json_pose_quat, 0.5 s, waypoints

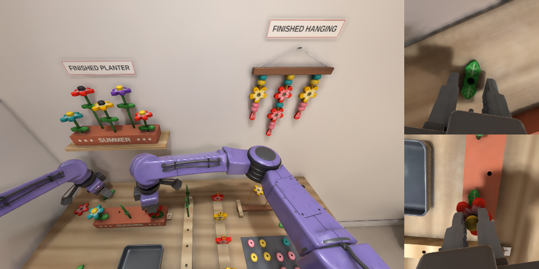R 405 107 132, -1 14 -99, 100 7 0, 17. L 576 350 33, 13 -12 -98, -69 -72 0, 32. Base. Camera 135 -19 643, 78 -18 -60, -22 -97 0
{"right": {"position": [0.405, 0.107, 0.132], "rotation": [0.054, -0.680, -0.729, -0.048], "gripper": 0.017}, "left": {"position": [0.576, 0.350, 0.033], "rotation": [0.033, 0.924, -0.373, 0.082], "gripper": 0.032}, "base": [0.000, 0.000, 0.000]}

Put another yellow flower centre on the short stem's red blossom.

{"right": {"position": [0.405, 0.107, 0.125], "gripper": 0.000}}
